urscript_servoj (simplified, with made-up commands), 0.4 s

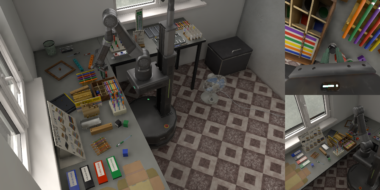R joints 18 37 115 0 27 -44, 367 -166 60, 0 0 -100, 44 -90 0, 20. Torso joints 415. Base. Camera 735 1463 1514, -28 -63 -72, -90 43 -2
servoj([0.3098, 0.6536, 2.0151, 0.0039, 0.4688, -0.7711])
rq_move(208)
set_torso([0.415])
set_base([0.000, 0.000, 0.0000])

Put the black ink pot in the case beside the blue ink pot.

servoj([0.1960, 0.5090, 1.9487, 0.0010, 0.6808, -0.5020])
rq_move(223)
set_base([0.000, 0.000, -0.0001])
